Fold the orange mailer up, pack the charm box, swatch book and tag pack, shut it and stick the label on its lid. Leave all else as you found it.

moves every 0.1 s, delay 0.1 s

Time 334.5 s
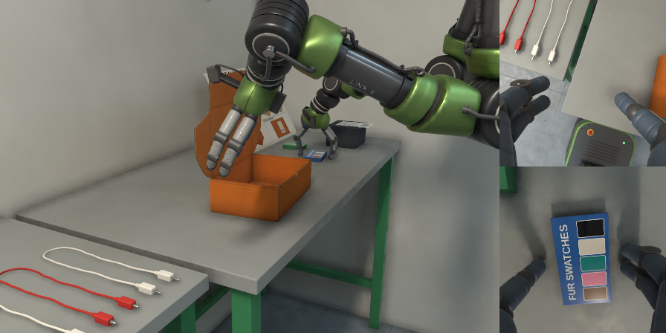C516 R552593610506599515594500466080t500451646i512548647m488549647e620526529 L491549433459590514527497596070t500544645i512457647m488457647e589529417

R501500500t500504500i500496500m500496500
Rt500512500i500488500m500489500
Rt500512500i500488500
Rt500512500i500488500m500488500
Rt500512500i500488500m500488500
Rt500505500i500490500m500488500
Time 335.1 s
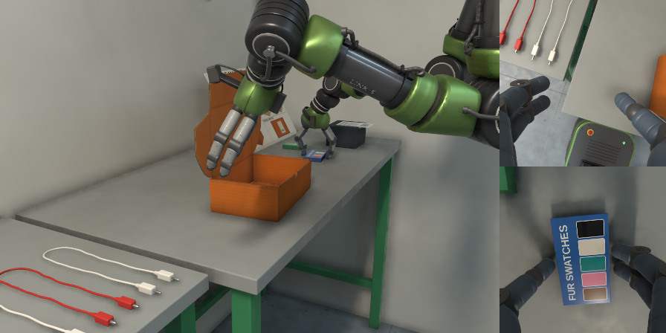C516 R553593610506599515594500466059t500462646i512537647m488540647e620526529 L491549433459590514527497596070t500544645i512457647m488457647e589529417

Rt500501500i500499500m500500499
Rt500505499i500497499m500500499
Rt500510498i500495499m500499499
Ri500493499m500496500
R501497499t500510498i500491499m500494500
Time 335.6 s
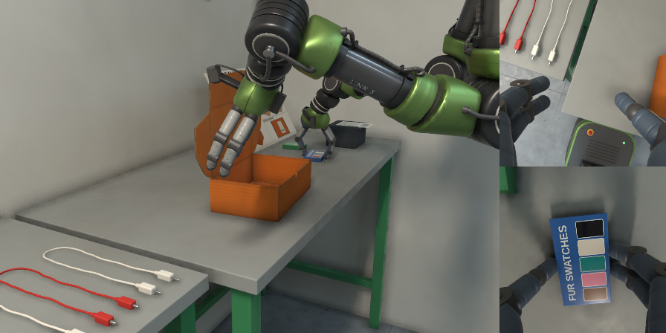C516 R552593610506599515594500466052t500466646i512535647m488536646e620526529 L491549433459590514527497596070t500544645i512457647m488457647e589529417

R501484499
R500467499i500490498
R500446500m500494499
R499433497500499500500
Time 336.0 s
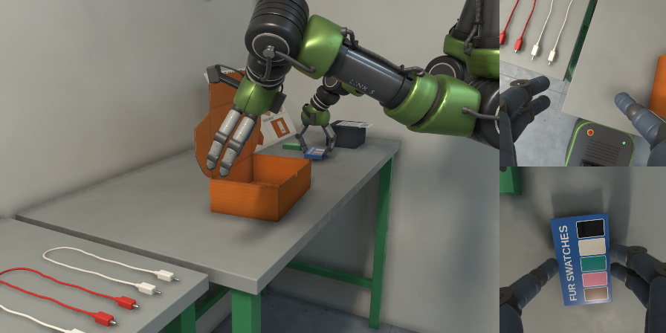C516 R553589610506599515594500466051t500467645i512535647m488536647e621527529 L491549433459590514527497596070t500544645i512457647m488457647e589529417

R494431484499493500500
R487439468499486498500
R479459450499477497500
R473478437499470497500
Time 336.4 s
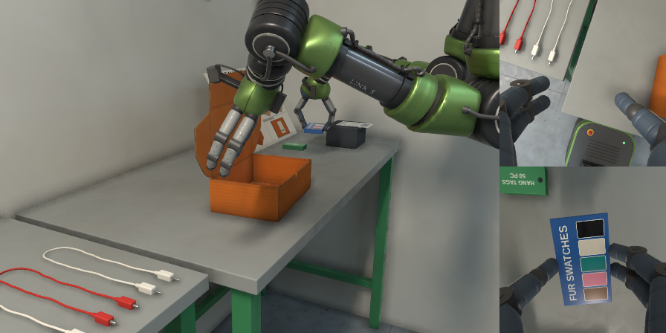C516 R550568606505599515596500472051t500467645i512535647m488535647e621527528 L491549433459590514527497596070t500544645i512457647m488457647e589529417

R469492429498466497500
R468497427498464498500
R467499426498463498500
R468500425498463499500
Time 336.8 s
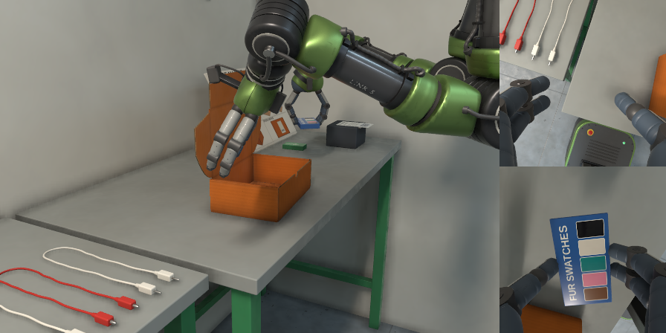C516 R541562584503599516600496508051t500467645i512535647m488535647e621527523 L491549433459590514527497596070t500544645i512457647m488457647e589529417

R467500425499463500500
R467500425499462501500
R467500425498462501500
R468500426498462502500
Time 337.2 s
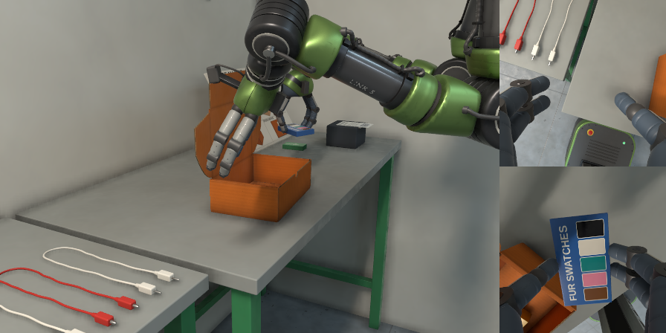C516 R529562560497599515587495549051t500467645i512535647m488535647e620528520 L491549433459590514527497596070t500544645i512457647m488457647e589529417

R468500426498462503500
R469503428497463503500
R474514440497469503500
R481525455498477503500
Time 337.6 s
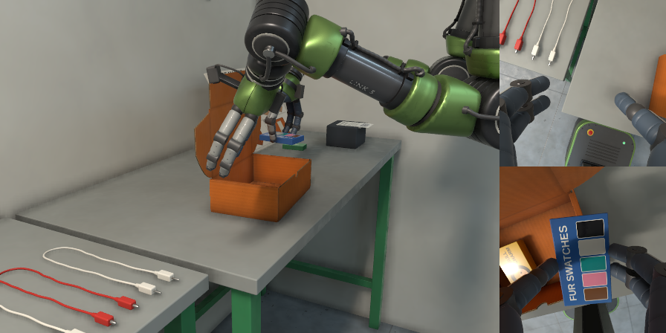C516 R518562535490599511559497581051t500466645i512535647m488535647e615527518 L491549433459590514527497596070t500544645i512457647m488457647e589529417

R489523473498486502500
hold
R499504496
hold
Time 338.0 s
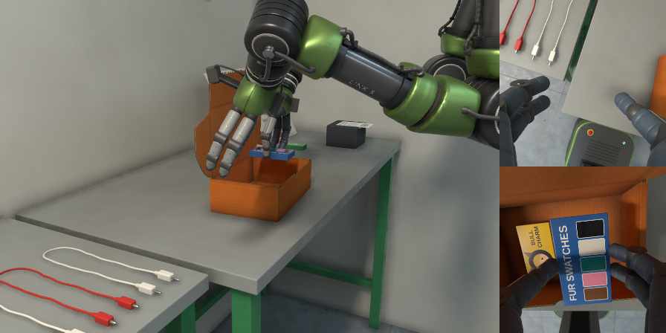C516 R513569523486599507541500591051t500467645i512535647m488535647e612526517 L490549433459590514527497596070t500544645i512457647m488457647e589529417

hold
hold
hold
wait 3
R502517500
